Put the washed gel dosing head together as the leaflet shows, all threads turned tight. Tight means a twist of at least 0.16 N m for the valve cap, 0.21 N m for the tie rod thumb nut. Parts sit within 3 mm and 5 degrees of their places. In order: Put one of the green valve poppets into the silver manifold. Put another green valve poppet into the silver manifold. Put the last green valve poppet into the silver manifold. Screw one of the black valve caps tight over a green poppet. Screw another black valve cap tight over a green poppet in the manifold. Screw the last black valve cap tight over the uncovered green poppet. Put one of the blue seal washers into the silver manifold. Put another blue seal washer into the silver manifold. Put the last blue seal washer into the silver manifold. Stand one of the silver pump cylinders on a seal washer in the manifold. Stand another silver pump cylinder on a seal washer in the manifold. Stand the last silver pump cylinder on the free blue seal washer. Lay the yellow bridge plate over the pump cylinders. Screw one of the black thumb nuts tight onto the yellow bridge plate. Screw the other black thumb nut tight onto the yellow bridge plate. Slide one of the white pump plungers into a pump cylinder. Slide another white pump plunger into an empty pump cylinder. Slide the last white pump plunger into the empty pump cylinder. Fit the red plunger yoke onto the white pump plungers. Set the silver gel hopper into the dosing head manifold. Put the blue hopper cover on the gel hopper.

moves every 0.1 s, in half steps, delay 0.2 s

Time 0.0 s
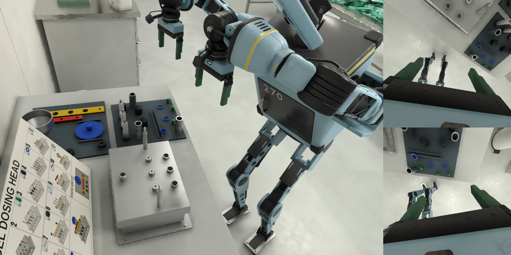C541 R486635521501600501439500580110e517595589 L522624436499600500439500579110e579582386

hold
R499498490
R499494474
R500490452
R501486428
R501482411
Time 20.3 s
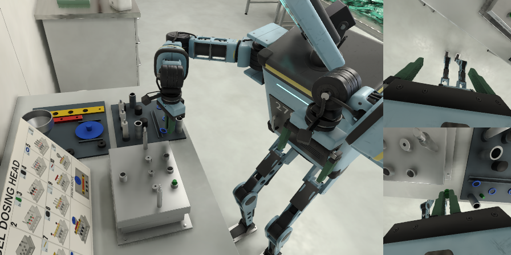C541 R492670437500600500443500582012e492625511 L573624368500600500444500583110e628589317

R506490394498500500500
R507494398
R507506416e508494420
R504518440
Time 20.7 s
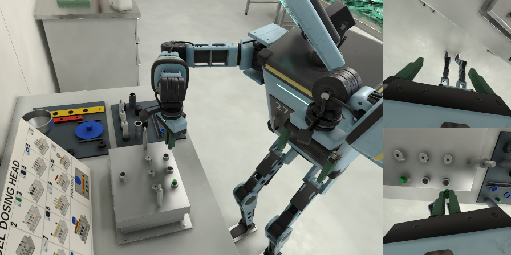C541 R494667414500600500444500583012e491625488 L573624367500600500443500583110e628589317

R500522468
R499522490
R500516500
R500510502
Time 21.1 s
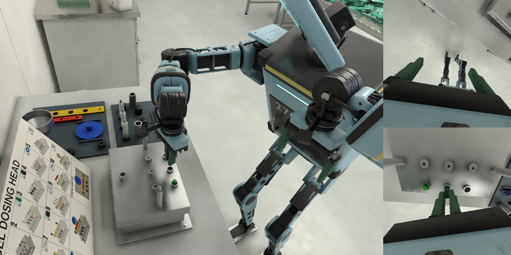C541 R494671403500600500443500582012e493626480 L573624367500600500444500583110e628589317

hold
hold
hold
hold
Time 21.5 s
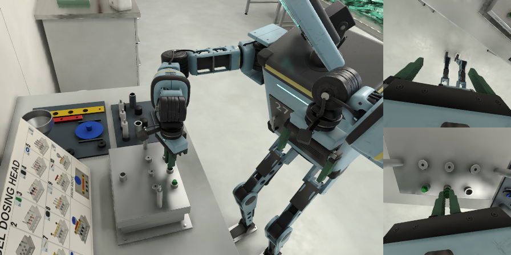C541 R494673403500600500443500582012e493626481 L573624368500600500444500583110e628589317

R502502502
R502506502
R502510500
R500510500
R500510500
R500510500
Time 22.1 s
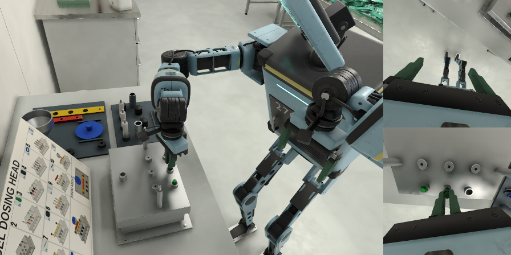C541 R495674404500600500443500582012e493627481 L573624368500600500443500583110e628589317

R500510500
R500512500
R500512500
R500510500
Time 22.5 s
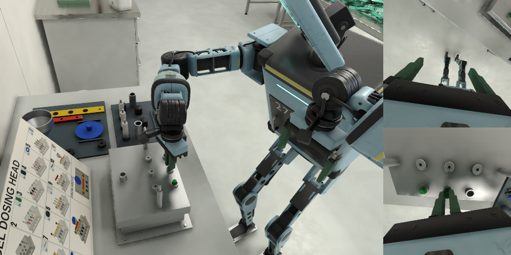C541 R494676404500600499443500582012e493628481 L573624367500600500443500583110e628589317

R500510500
R500508500
hold
hold
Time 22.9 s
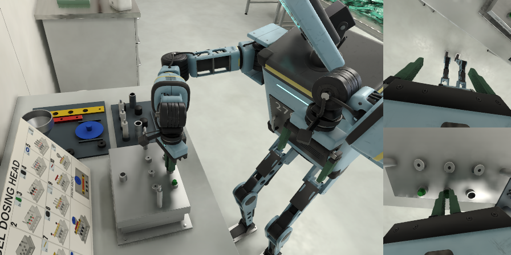C541 R495678404500600499443500582012e493629481 L573624368500600500443500583110e628589317

R500500500
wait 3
R500500500500500500510
hold
hold
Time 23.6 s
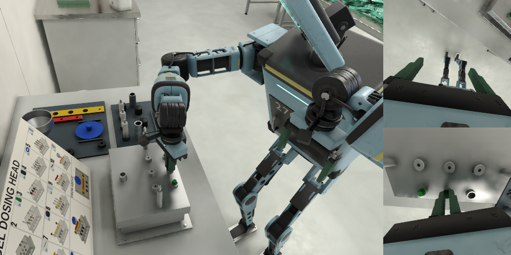C541 R495678404500600500443500582016e493629481 L573624368500600500443500583110e628589317

hold
hold
R500486500
R498470504
R489452525500492500500
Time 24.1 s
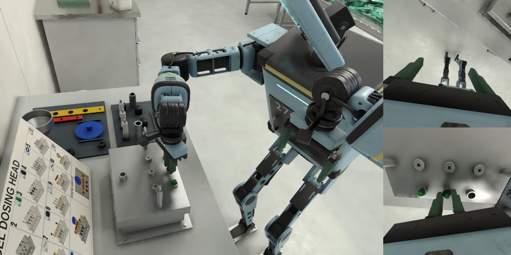C541 R494677404500600500443500582022e493629481 L573624367500600500443500583110e628589317

R475442551500484500500
R464448574500480500500
R458466589500478500500
R455480597500476500500e496486592
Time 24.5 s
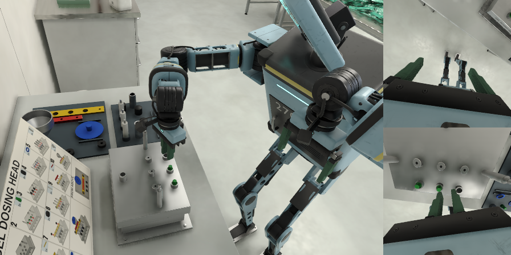C541 R490666413500600499436500577022e491624490 L573624367500600500444500583110e628589317

R457484599502474500500e502486593
R467486601502474500500e508490592
R479488604500474500500
R492490606500476500500
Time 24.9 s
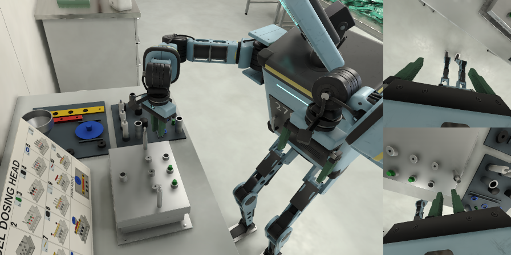C541 R481662434500600500423500563022e492622510 L573624367500600500443500583110e628589317

R506488608502476500500
R521488604502476500500
R533490601500476500503
R542500596500476500500
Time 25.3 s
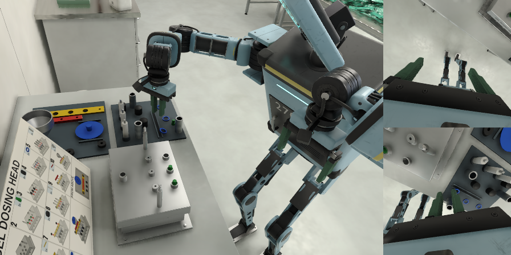C541 R482660457500600500412500548022e498621532 L573624368500600500444500583110e628590317

R544516594502474500500
R540542582502474500500
R532568567502476500500
R522588547500480500500
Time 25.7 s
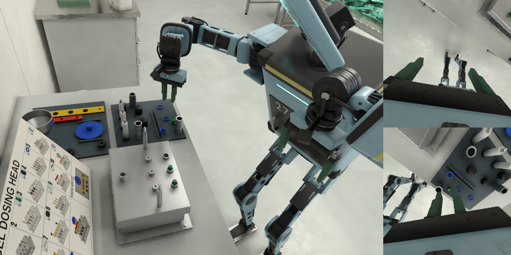C541 R492665479500600500404500528025e510620552 L573624368500600500444500583110e628590317

R512598530500484500500
R506588517500490500500
R503572506
R500550502
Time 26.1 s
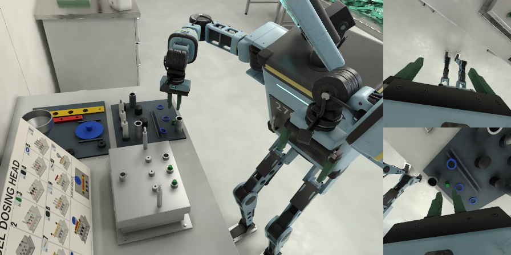C541 R495683485500600500402500518025e517621559 L573624368500600500443500582110e628590317

R500532500
R500516500
R500508500
R500504500
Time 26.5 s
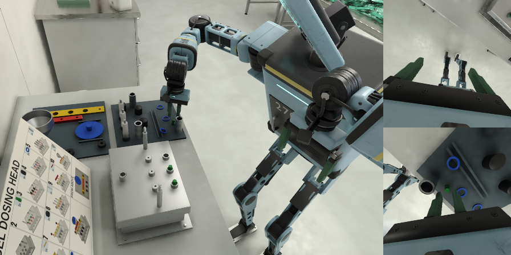C541 R495691485500600500402500518025e517622558 L573624368500600500443500583110e628589317

hold
hold
R498514500
R498528500
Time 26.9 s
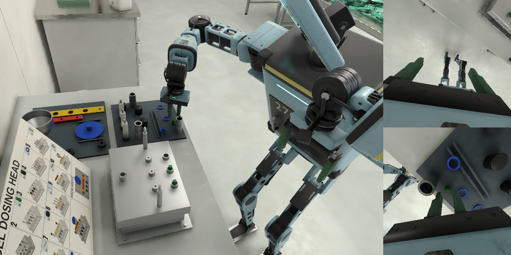C541 R495691485500600500402500518025e517622558 L573624368500600500444500583110e628589317

R498530500
R500520500
R500510500
hold
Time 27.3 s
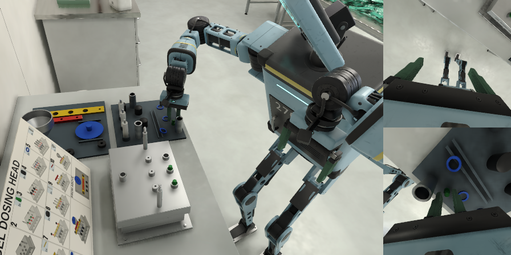C541 R495697485500600500402500518025e516624558 L573624368500600500444500583110e628589317

hold
R500500498500500500484
hold
R500500500
hold
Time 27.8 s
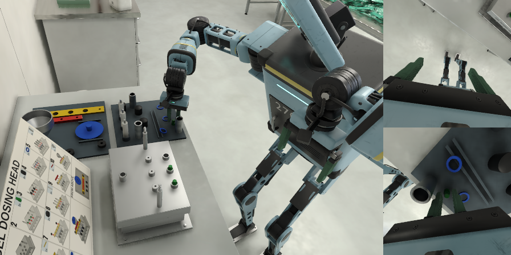C541 R495697485500600500402500518018e516624557 L573624368500600500444500583110e628589317

hold
hold
R500480500
R500458500
R500430498
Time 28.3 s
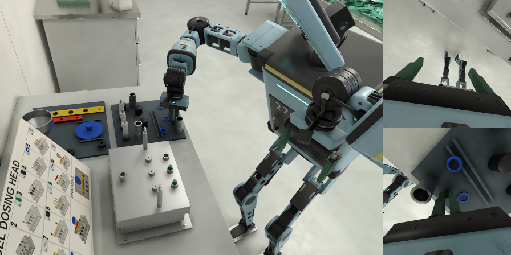C541 R495697485500600500402500518011e516624558 L573624368500600500443500583110e628589317

R502410498
R502398496
R501398490
R498414469e469490472
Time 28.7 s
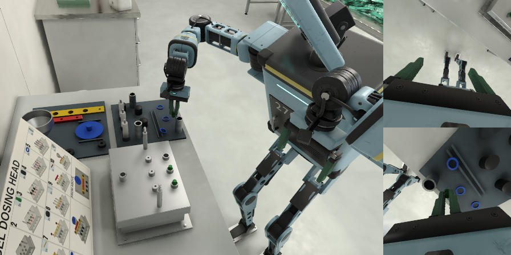C541 R495680485499600500402500518011e517620559 L573624367500600500443500583110e628589317

R497438445
R494466419
R493492400500500498500
R492502392
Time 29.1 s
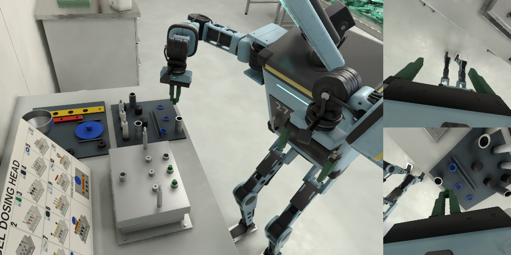C541 R494664476499600500402499518011e508620549 L573624368500600500444500583110e628590317

R494502392
R493502394
R493502394
R493502394e471500393
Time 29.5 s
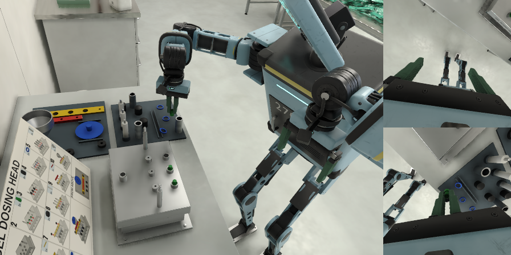C541 R493664453500600500402500518011e496623527 L573624367500600500444500583110e628589317

R494502392e479496396
R493500394498500500500
R493506400
R495524431
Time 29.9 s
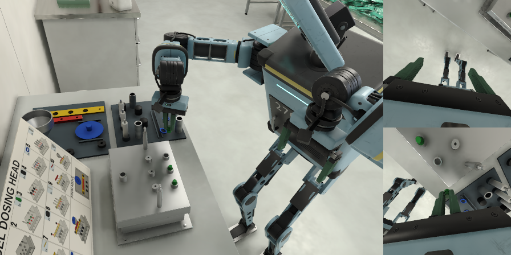C541 R491664431500600500402500518011e491623504 L573624367500600500443500583110e628589317

R496542467
R497540492
R500528500
R500514500
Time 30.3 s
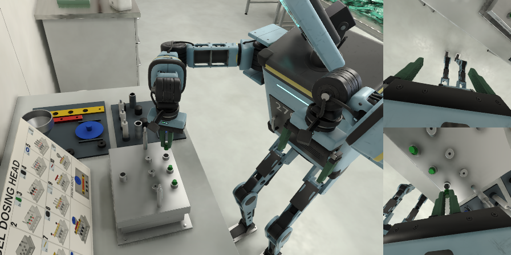C541 R490670418500600500402500518011e491626495 L573624367500600500444500583110e628589317

R500510500
hold
hold
hold
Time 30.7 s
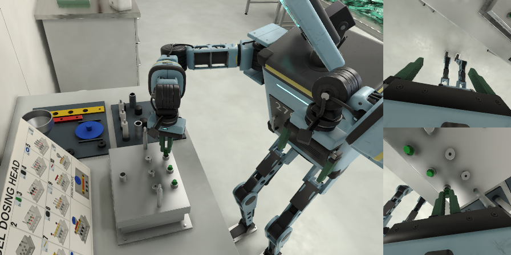C541 R490673418500600500402500518011e491628495 L573624367500600500444500583110e628589317

R500500500
R500502500
R500506498
R500510500
R500510500
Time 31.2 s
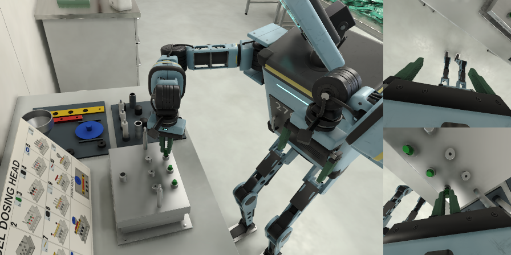C541 R490674418500600500402500518011e491628495 L573624368500600500443500583110e628589317

R500510500
R500512500
R500514500
R500512500
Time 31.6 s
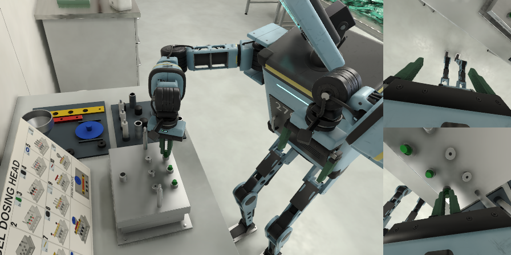C541 R490676418500600500402500518011e491629495 L573624368500600500443500583110e628589317

R500512500
R500508500
R500506500
hold
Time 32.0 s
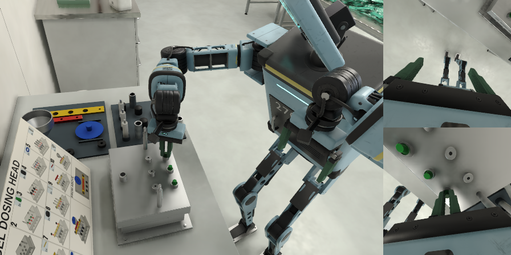C541 R490678418500600500402500518011e492630495 L573624368500600500444500583110e628589317

hold
R500500500
hold
hold
hold
R500500500500500500510
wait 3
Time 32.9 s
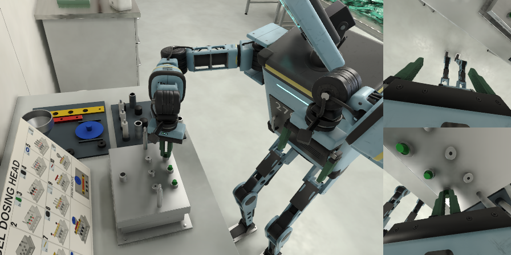C541 R490678418500600500402500518021e491630495 L573624367500600500443500583110e628589317

R500494502
R499478504
R497464522500494500500
R495464556500478500500
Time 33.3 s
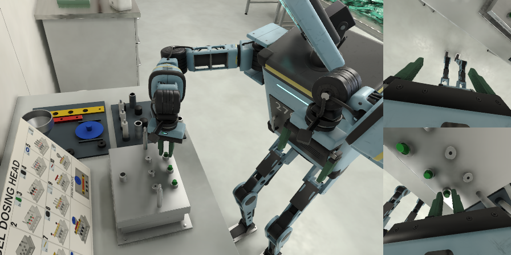C541 R490675419500600500402500518021e491629495 L573624367500600500443500583110e628589317

R491474586500466500505
R487486603500462500500
R484498607500462500505
R476502606502462500500e523488602
